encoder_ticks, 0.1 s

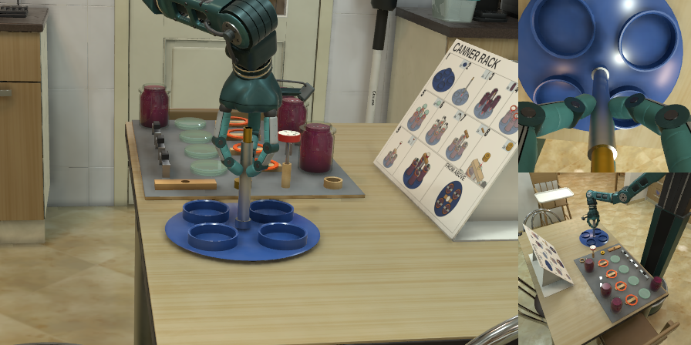R joints 68 35 49 30 -106 57, 291 -394 112, -4 -4 -100, -52 -85 5, 11, tips 0 -18 152, 11 6 151, -10 6 150. Torso joints 783. Base. Camera -175 -1592 509, 36 88 -30, 93 -36 5
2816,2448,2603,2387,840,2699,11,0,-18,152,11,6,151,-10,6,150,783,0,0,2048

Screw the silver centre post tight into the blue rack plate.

2832,2376,2737,2464,955,2971,0,0,4,140,-8,-7,136,10,-9,134,784,0,0,2048
